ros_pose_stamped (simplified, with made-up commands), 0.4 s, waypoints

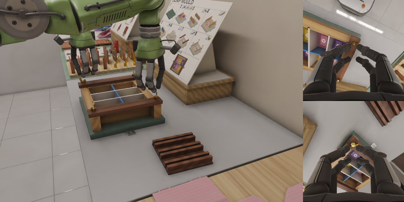R 596 -96 122, 1 0 -100, -75 -67 0, 13, tips 19 -15 147, 18 14 147, -18 14 146, -18 -14 146. L 431 116 122, 0 0 -100, -35 94 0, 13, tips 19 15 147, 18 -14 147, -18 -14 147, -18 14 147. Base. Camera 351 -714 407, 33 83 -45, 93 -37 -1
right_pose: {position: {x: 0.5957, y: -0.0964, z: 0.1224}, orientation: {x: -0.913, y: 0.408, z: -0.002, w: 0.002}}
right_gripper: {position: 0.0130}
right_thumb: {thumb_x: 0.0186, thumb_y: -0.0148, thumb_z: 0.1470}
right_index: {index_x: 0.0184, index_y: 0.0142, index_z: 0.1467}
right_middle: {middle_x: -0.0184, middle_y: 0.0140, middle_z: 0.1463}
right_ring: {ring_x: -0.0184, ring_y: -0.0139, ring_z: 0.1465}
left_pose: {position: {x: 0.4312, y: 0.1159, z: 0.1222}, orientation: {x: -0.178, y: 0.984, z: 0.001, w: 0.002}}
left_gripper: {position: 0.0131}
left_thumb: {thumb_x: 0.0188, thumb_y: 0.0147, thumb_z: 0.1467}
left_index: {index_x: 0.0184, index_y: -0.0144, index_z: 0.1468}
left_middle: {middle_x: -0.0184, middle_y: -0.0143, middle_z: 0.1466}
left_ring: {ring_x: -0.0184, ring_y: 0.0145, ring_z: 0.1468}
base: {forward: 0.0000, left: 0.0000, turn_left: 0.000}

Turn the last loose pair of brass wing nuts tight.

right_pose: {position: {x: 0.5906, y: -0.1120, z: 0.1184}, orientation: {x: -0.998, y: -0.069, z: -0.001, w: 0.003}}
right_gripper: {position: 0.0122}
right_index: {index_x: 0.0184, index_y: 0.0138, index_z: 0.1465}
right_middle: {middle_x: -0.0184, middle_y: 0.0144, middle_z: 0.1462}
right_ring: {ring_x: -0.0184, ring_y: -0.0149, ring_z: 0.1464}
left_pose: {position: {x: 0.4192, y: 0.1273, z: 0.1183}, orientation: {x: -0.618, y: 0.786, z: 0.001, w: 0.001}}
left_gripper: {position: 0.0130}
left_thumb: {thumb_x: 0.0186, thumb_y: 0.0142, thumb_z: 0.1467}
left_index: {index_x: 0.0184, index_y: -0.0145, index_z: 0.1469}
left_middle: {middle_x: -0.0184, middle_y: -0.0146, middle_z: 0.1467}
left_ring: {ring_x: -0.0184, ring_y: 0.0142, ring_z: 0.1470}
base: {forward: -0.0001, left: 0.0000, turn_left: 0.000}
